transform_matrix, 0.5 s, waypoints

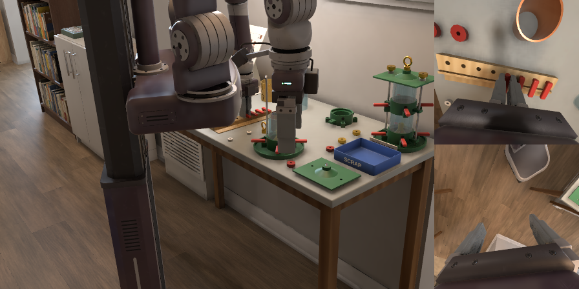R 190 -394 332, 0 0 -100, 34 94 0, 94. L 237 486 31, 0 0 -100, 89 46 0, 11. Base. Camera 0 -1175 686, 7 91 -42, 99 -10 -6
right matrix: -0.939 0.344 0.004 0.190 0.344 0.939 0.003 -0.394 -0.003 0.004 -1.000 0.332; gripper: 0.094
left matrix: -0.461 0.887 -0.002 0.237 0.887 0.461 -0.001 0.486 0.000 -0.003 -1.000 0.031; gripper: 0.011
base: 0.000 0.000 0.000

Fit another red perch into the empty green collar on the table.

right matrix: -0.939 0.344 0.004 0.190 0.344 0.939 0.004 -0.394 -0.002 0.005 -1.000 0.332
left matrix: -0.490 0.872 -0.003 0.239 0.872 0.490 -0.002 0.485 0.000 -0.003 -1.000 0.061; gripper: 0.000
